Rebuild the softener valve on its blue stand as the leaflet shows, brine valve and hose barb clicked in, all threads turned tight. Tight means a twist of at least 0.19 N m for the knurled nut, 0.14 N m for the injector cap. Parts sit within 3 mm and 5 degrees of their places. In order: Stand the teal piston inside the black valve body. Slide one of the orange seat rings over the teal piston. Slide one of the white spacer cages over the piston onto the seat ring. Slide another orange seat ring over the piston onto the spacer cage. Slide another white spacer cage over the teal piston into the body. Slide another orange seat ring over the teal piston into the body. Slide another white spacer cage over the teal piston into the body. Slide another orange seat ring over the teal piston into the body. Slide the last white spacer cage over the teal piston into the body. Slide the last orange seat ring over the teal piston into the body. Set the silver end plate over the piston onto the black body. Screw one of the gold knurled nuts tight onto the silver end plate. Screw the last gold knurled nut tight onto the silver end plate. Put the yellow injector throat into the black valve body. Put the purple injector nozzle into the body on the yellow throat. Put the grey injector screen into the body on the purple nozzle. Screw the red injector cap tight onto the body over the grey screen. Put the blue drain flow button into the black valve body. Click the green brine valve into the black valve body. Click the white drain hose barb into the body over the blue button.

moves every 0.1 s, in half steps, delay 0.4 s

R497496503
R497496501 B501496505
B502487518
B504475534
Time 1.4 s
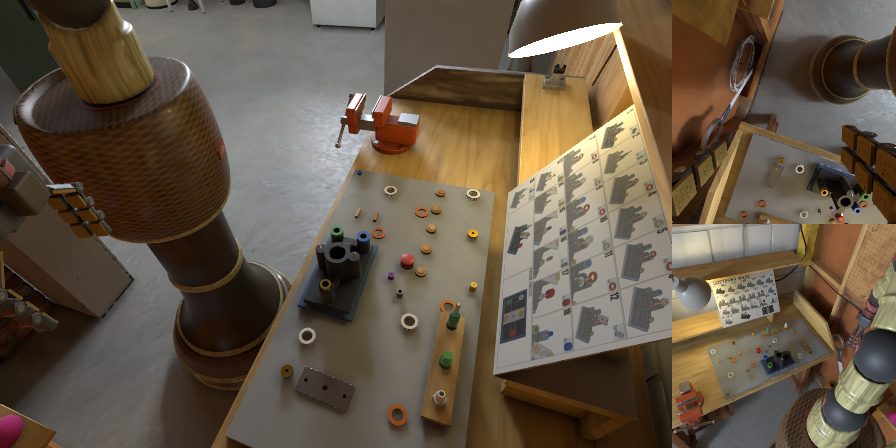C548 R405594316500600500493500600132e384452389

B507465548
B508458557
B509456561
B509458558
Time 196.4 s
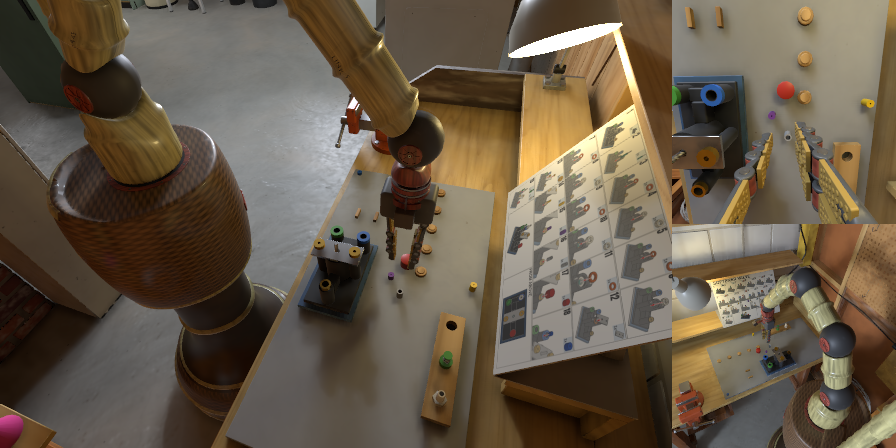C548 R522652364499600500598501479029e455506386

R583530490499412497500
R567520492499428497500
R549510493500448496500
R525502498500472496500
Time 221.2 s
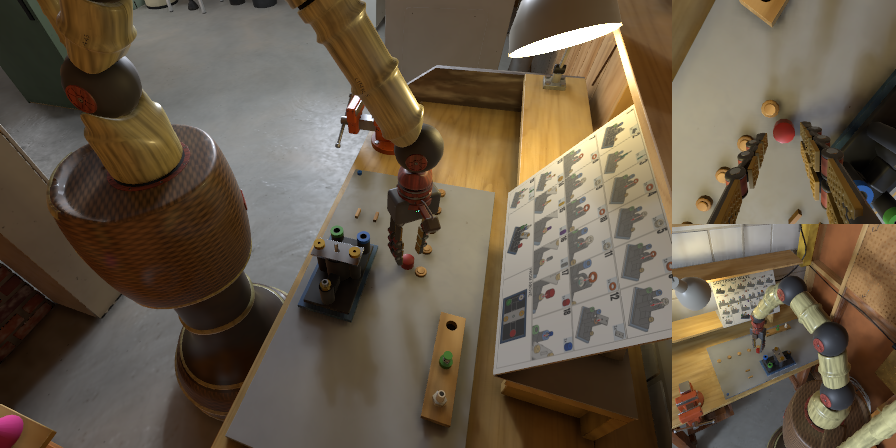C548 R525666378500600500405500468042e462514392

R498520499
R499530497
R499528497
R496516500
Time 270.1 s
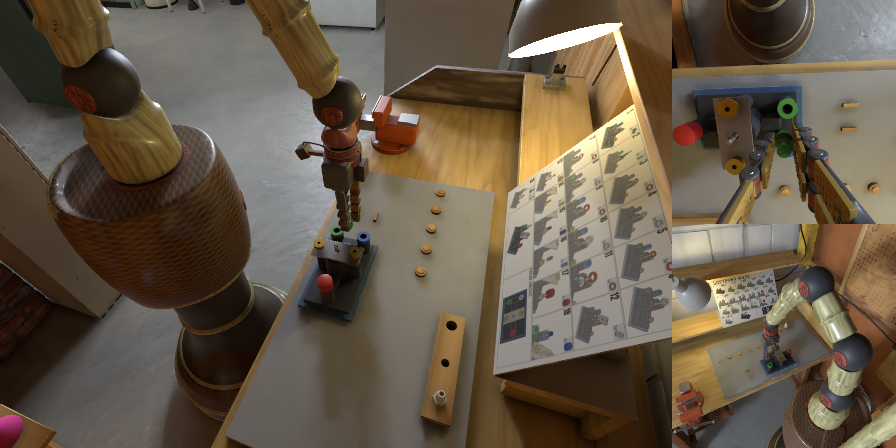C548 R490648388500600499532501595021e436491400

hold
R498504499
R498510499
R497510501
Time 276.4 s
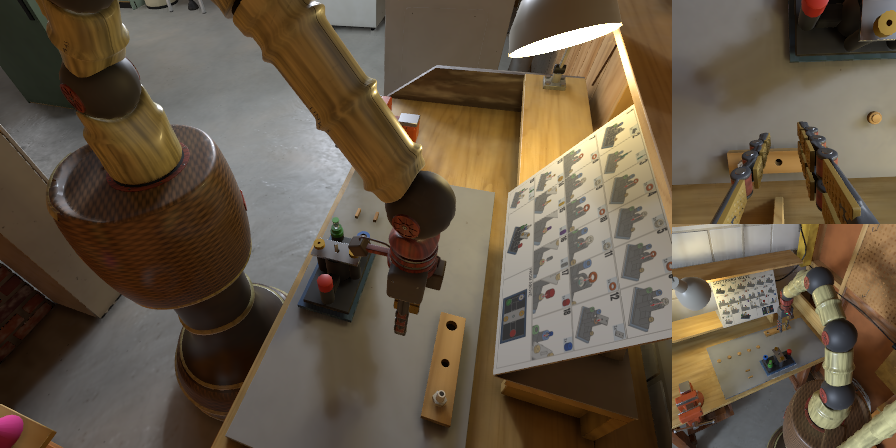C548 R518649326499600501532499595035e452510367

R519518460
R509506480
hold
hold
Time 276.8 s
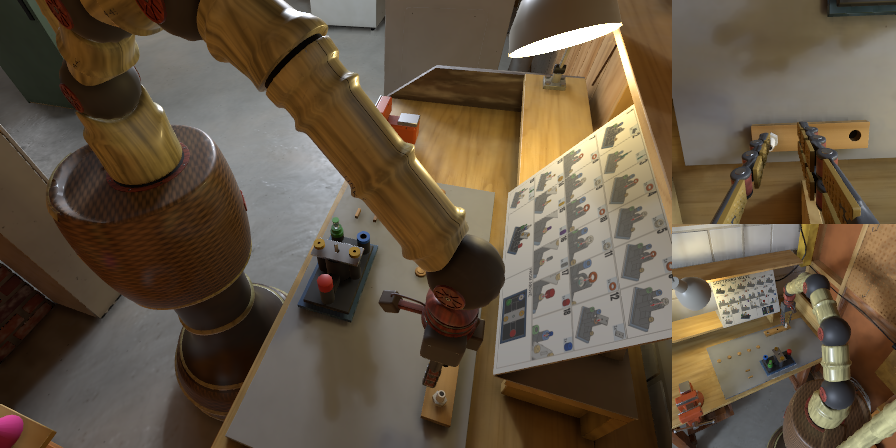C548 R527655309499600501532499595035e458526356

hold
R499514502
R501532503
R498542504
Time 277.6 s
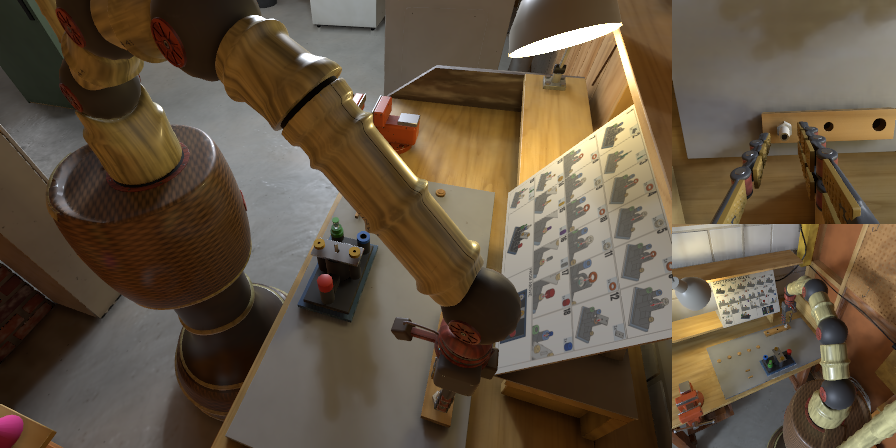C548 R531663301500600500532500595035e461534352

hold
hold
hold
R497496501500500500477
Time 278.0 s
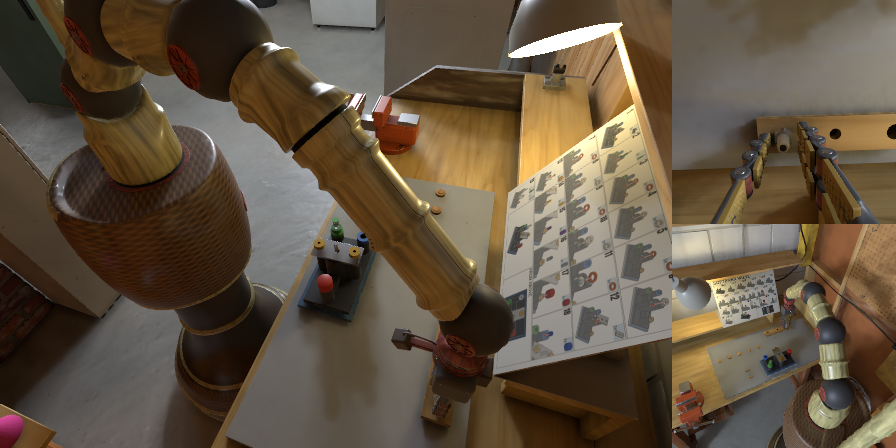C548 R531670301500600500532500595035e462539351

hold
hold
hold
hold
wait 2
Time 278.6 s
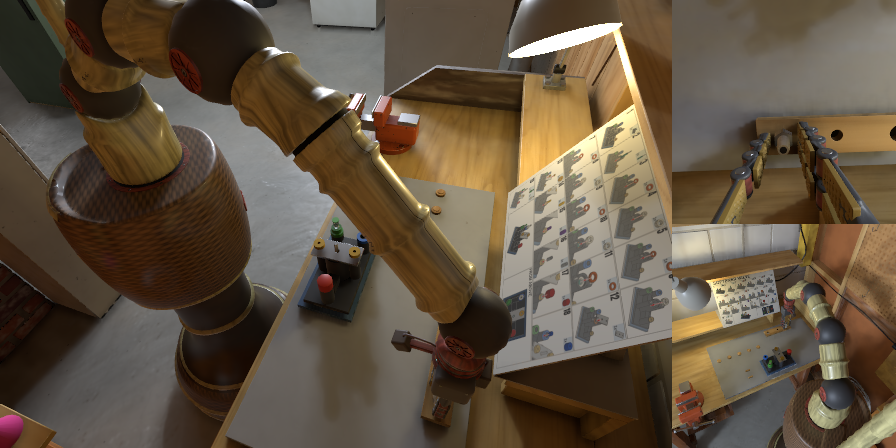C548 R531671301500600500532500595035e463539351

hold
hold
hold
hold
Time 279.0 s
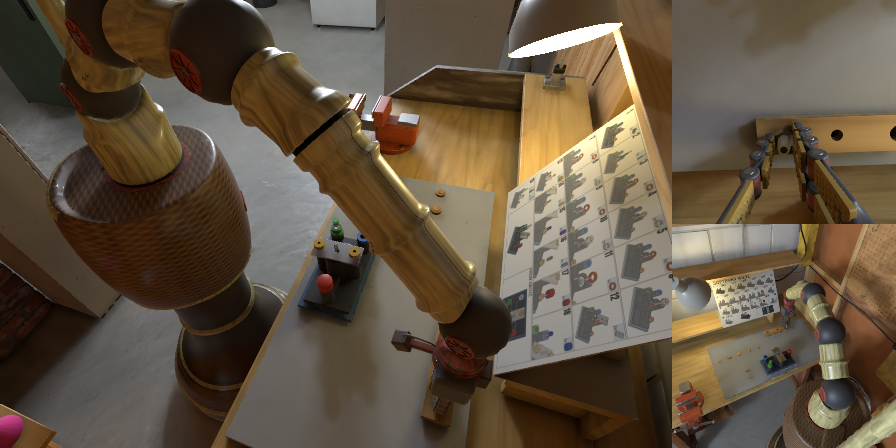C548 R531671301500600500532500595021e463539351

hold
R497480503
R497464503
R495448511
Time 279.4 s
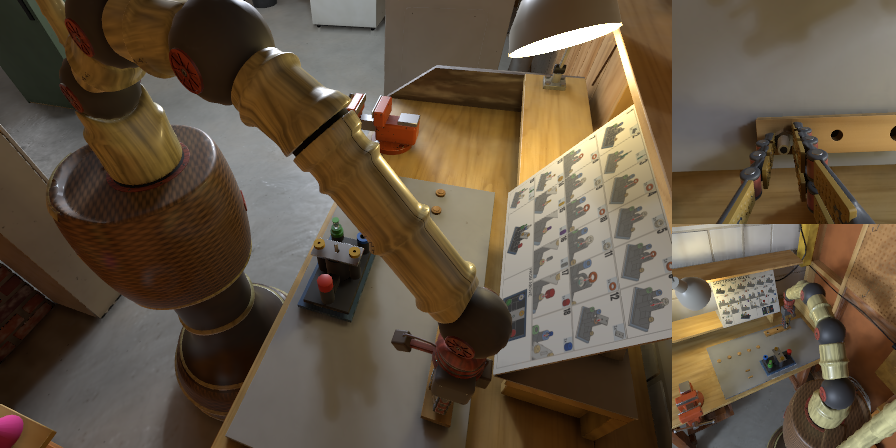C548 R531671301500600500532500595020e463539351

R494442524
R494440545
R491446566
R488452584
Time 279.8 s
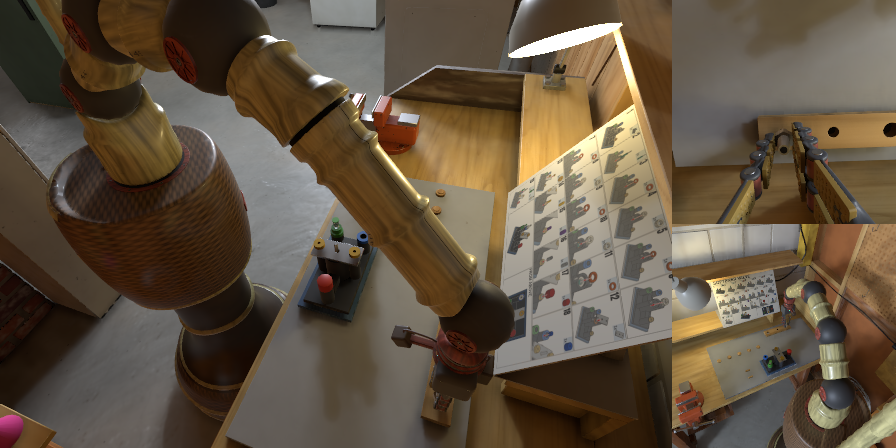C548 R531667302500600500532500595020e462537352

R484460593
R482468597
R480474598
R477478599
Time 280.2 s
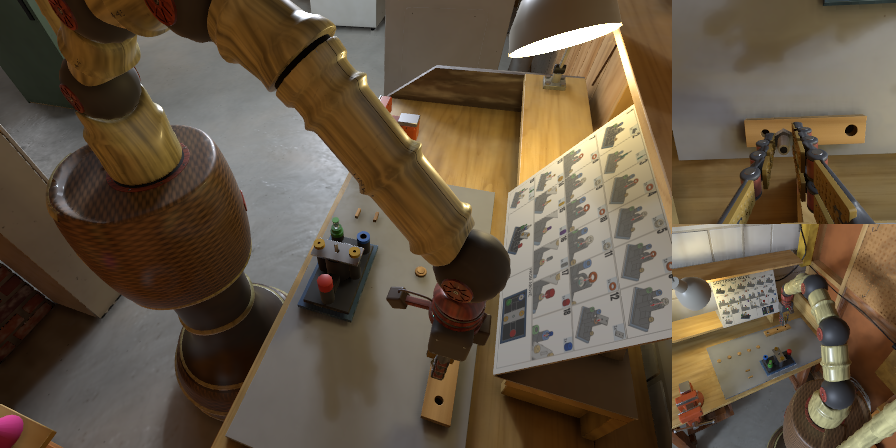C548 R530655313500600499532501595020e459525358

R475482600
R470488600
R466490599
R465494598
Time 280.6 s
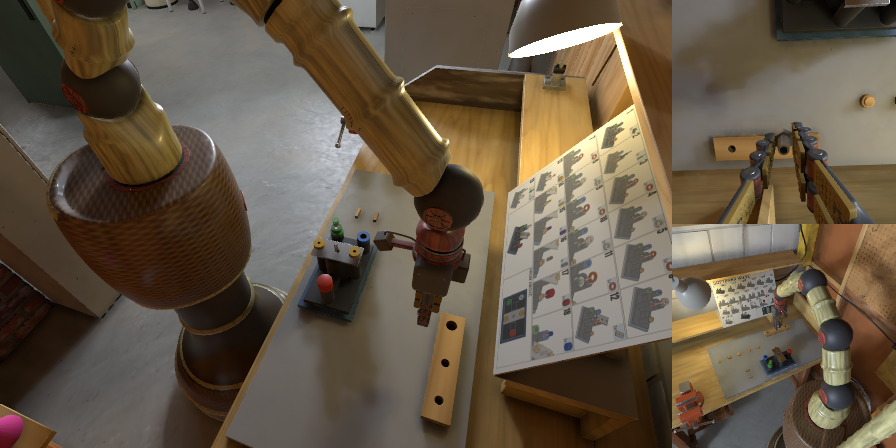C548 R527650331500600499532501595020e456513370

R461496596
R454502593
R449504589
R446508581
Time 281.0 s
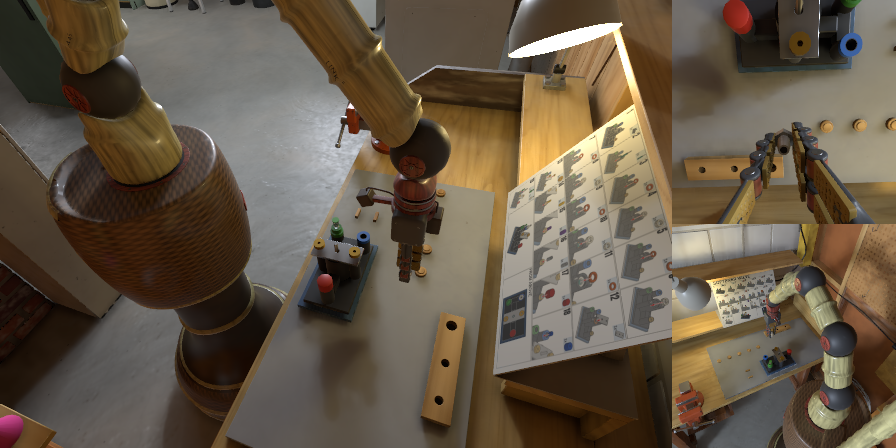C548 R519647356500600499532501595020e452504382

R446510570
R451510553
R464508534
R480504517
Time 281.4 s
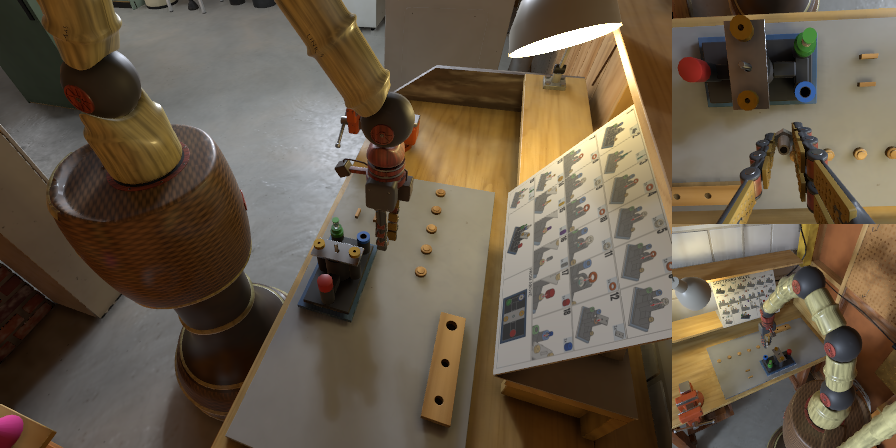C548 R511648373500600499532501595020e447498392

Re494506504
hold
hold
R497502501
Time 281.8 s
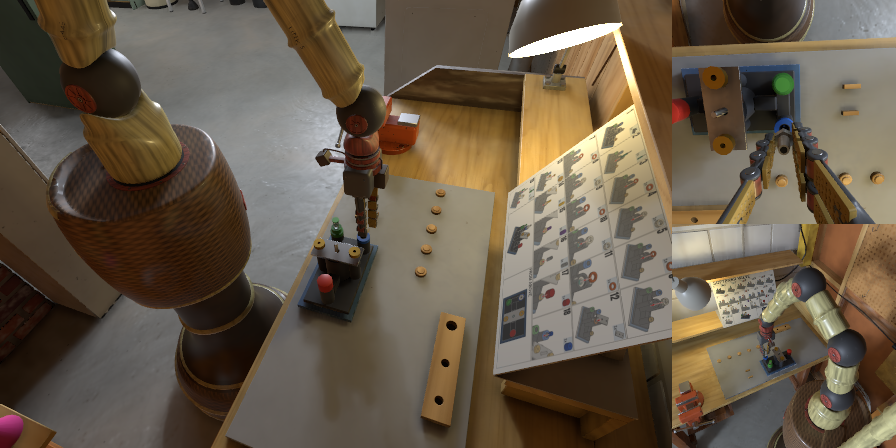C548 R501651386500600500532500595020e443496397

R497508501
R497510501
R498508499
R497506501
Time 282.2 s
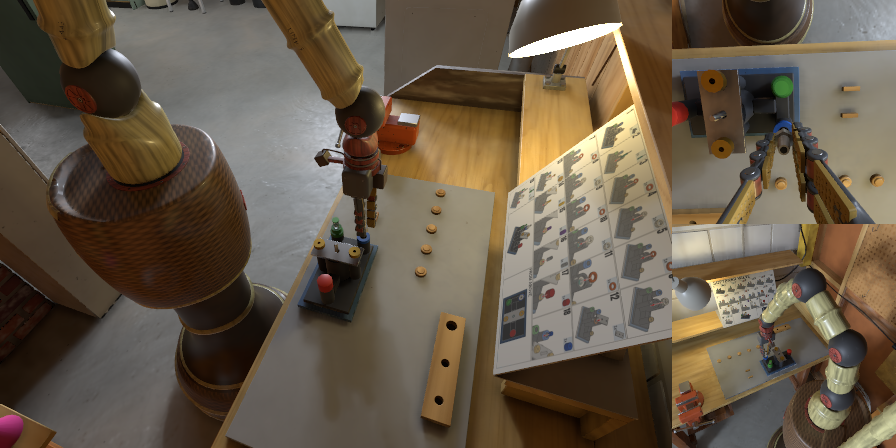C548 R501652386500600500532500595020e443496398

R497506501
hold
hold
hold
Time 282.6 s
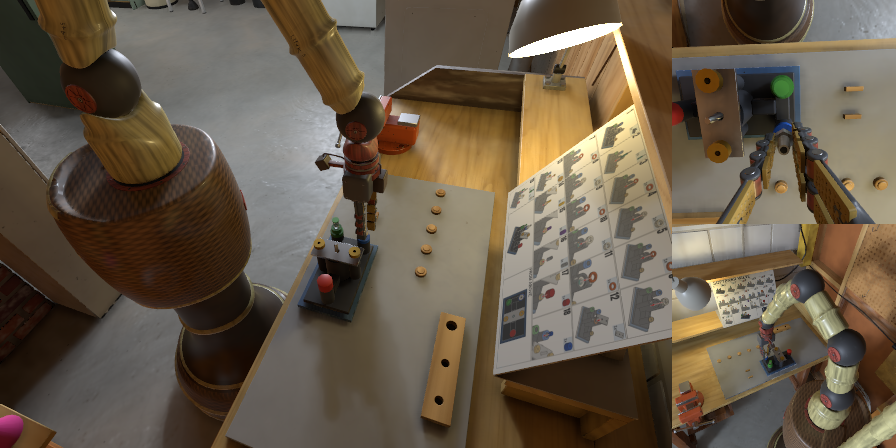C548 R501654386500600500532500595020e444498397

R497502501
R497506501
R497506501
R497506501
R497508501
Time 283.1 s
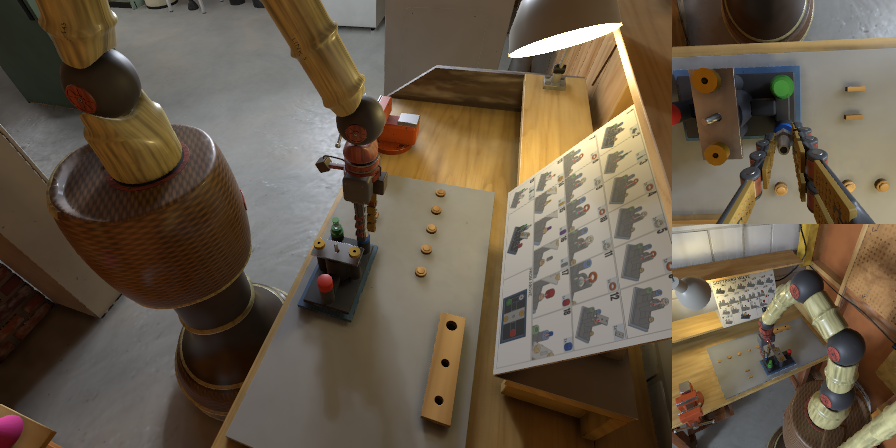C548 R501655386500600500532500595020e445498397

R497512501
R497518501
R497520501
R497520501
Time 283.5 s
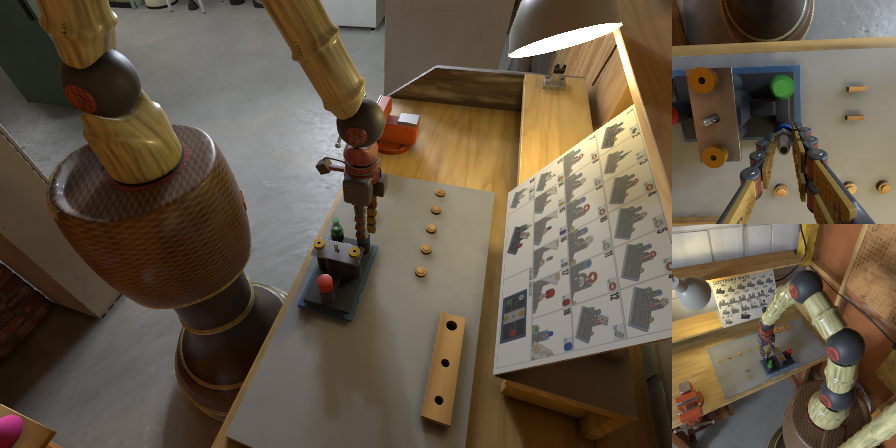C548 R501657386500600500532500595020e446499397

hold
hold
R496512500
R496506500
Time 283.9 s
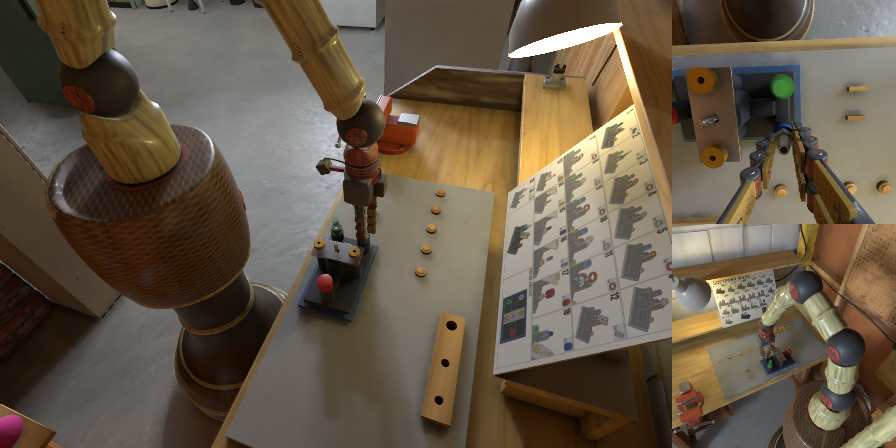C548 R501657386500600500532500595020e447500397

R496500500
R496494500
R496492500
hold
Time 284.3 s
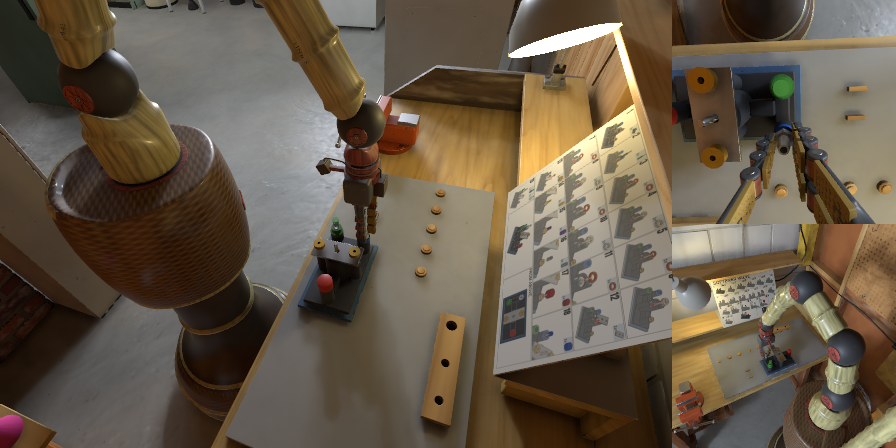C548 R501657386500600500532500595020e447500397

hold
R497494501
R497496501
hold
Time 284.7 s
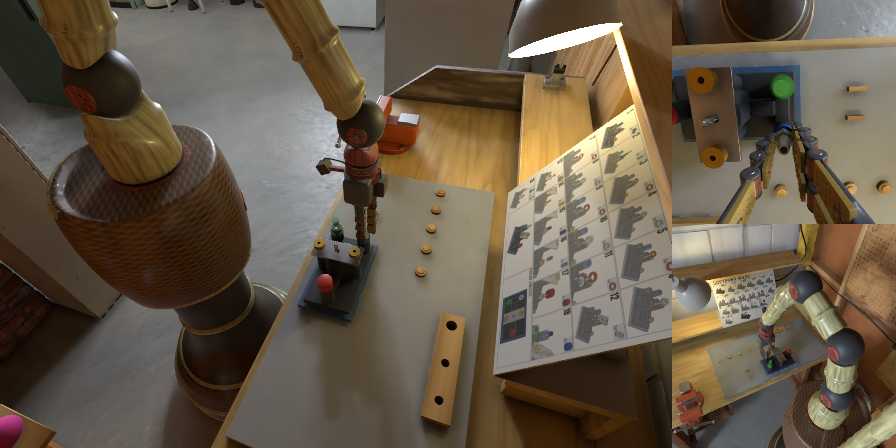C548 R501657386500600500532500595020e446499397

hold
R497496501500500500513
hold
hold
hold
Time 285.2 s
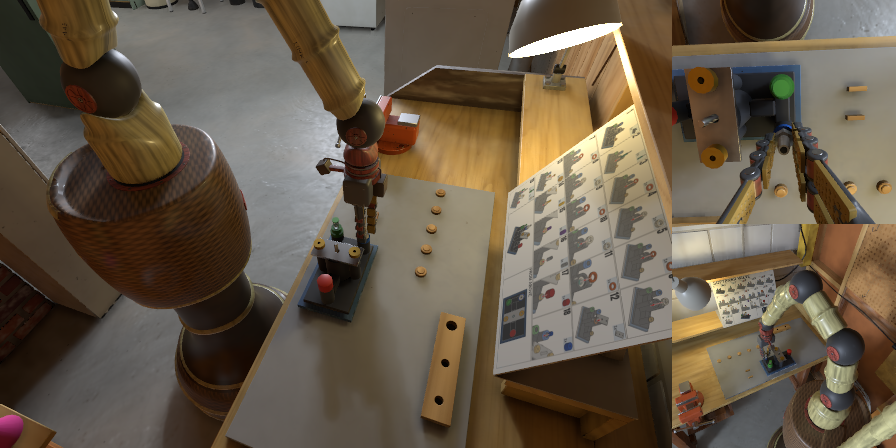C548 R501657386500600500532500595020e446499397

hold
hold
R497498501
hold
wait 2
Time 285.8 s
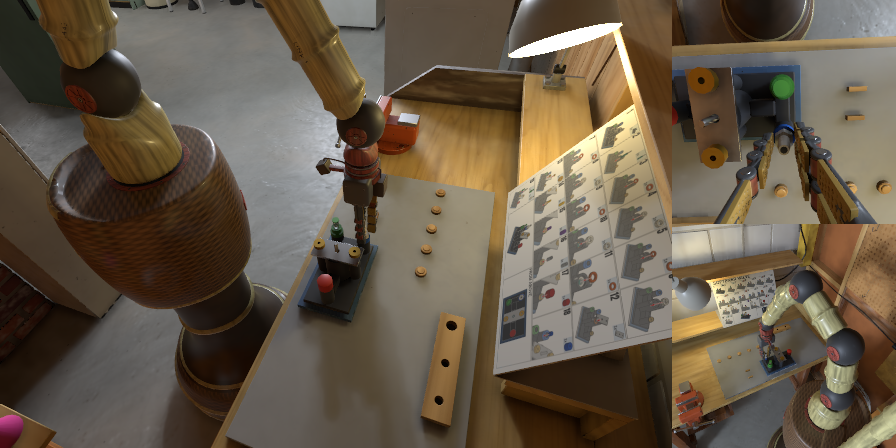C548 R501657386500600500532500595030e446499397

R497484501501500498526
R497468501
R497448501
R497432501
R503416499
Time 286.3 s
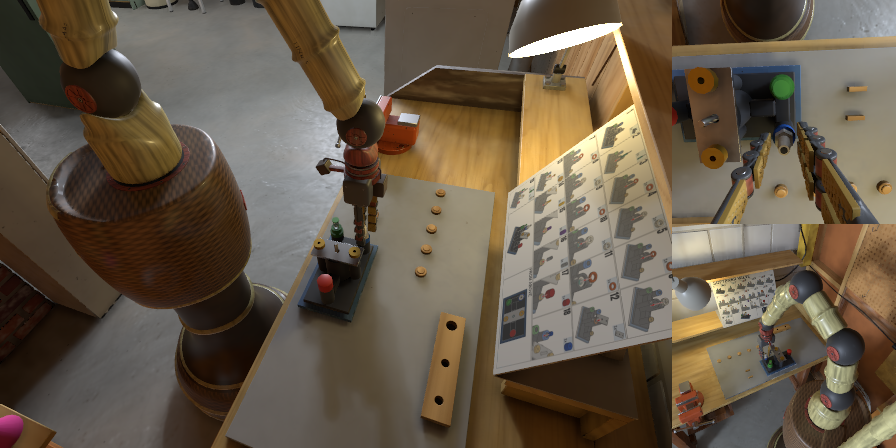C548 R501657386500600500532500595033e446499397

R508410497
R515412496
R518424493499500502500
R521442492
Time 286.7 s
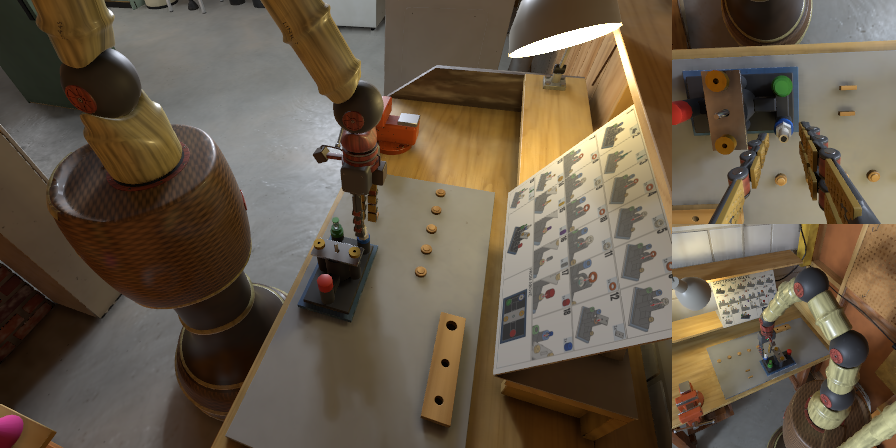C548 R501647386501600500532499595042e440493398

R520462493
R510482498
hold
hold
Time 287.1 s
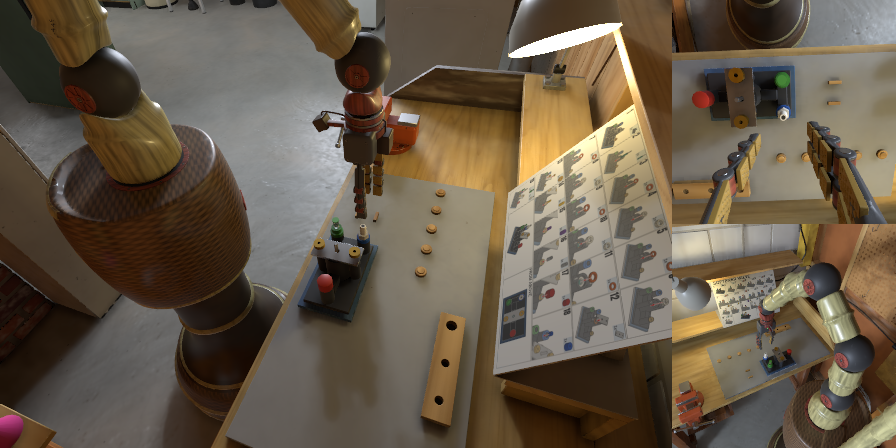C548 R503629385501600500532500595059e431485400

hold
hold
R497496501
hold
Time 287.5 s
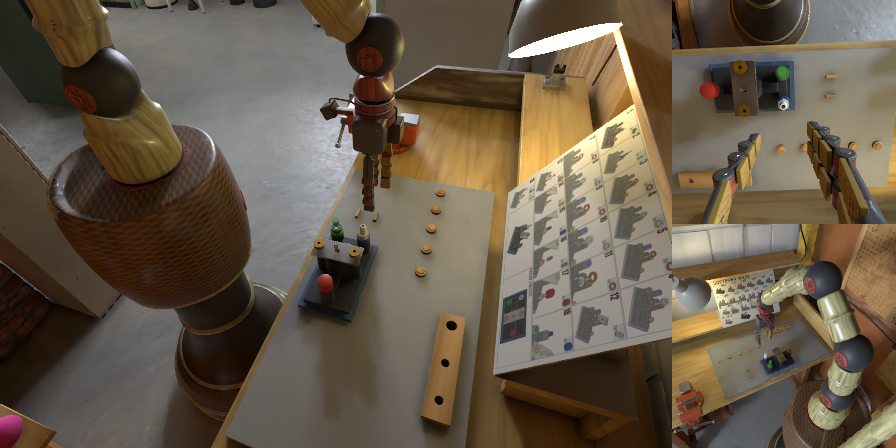C548 R506625384500600500532500595059e431484400

hold
hold
R497496501
hold
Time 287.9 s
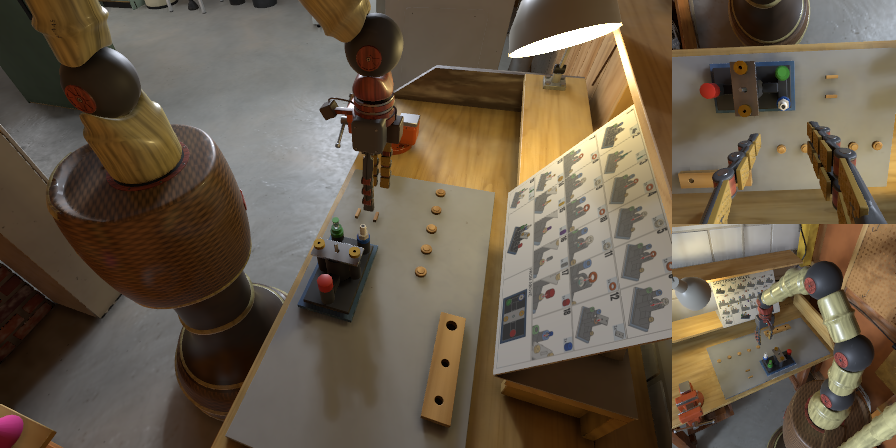C548 R506624384500600500532500595059e431484400

hold
hold
hold
hold
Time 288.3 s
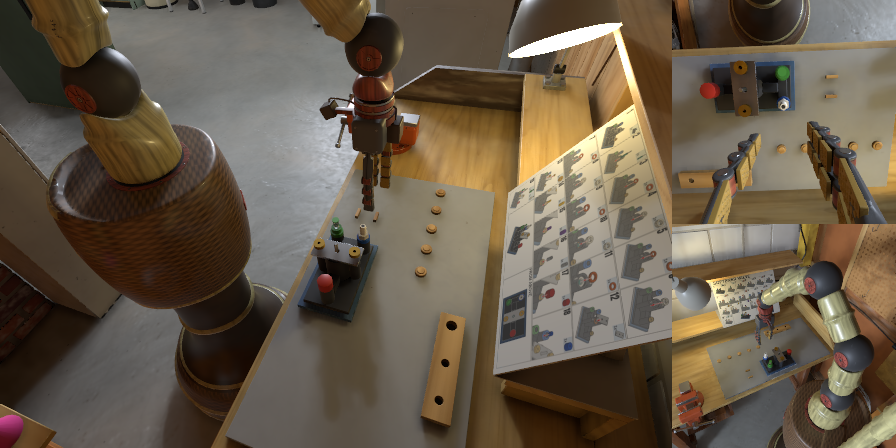C548 R506624384500600500532500595059e431484400

hold
hold
hold
hold
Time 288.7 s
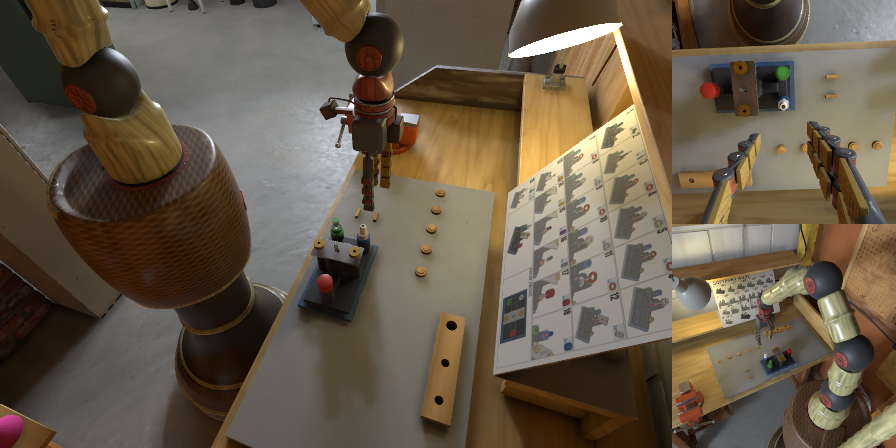C548 R506624384500600500532500595059e431484400

done
